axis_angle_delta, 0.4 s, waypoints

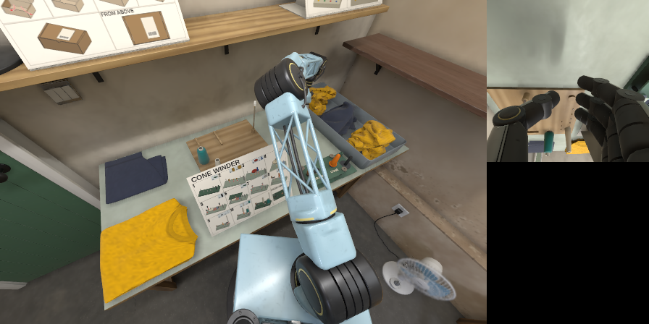R 819 24 936, -28 24 -93, -80 -59 8, 25, tips 0 -25 176, 30 24 178, 0 23 178, -30 23 178. Base. Camera 14 210 1596, 59 5 -81, 9 -100 0

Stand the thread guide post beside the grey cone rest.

position: 4.0 16.4 0.3; rotation: 0.71 0.62 -0.33 13.2; gripper: 2.5; thumb: 0.0 0.0 0.0; index: 0.0 0.0 0.0; middle: 0.0 0.0 0.0; ring: 0.0 0.0 0.0
base: 0.0 0.0 0.0
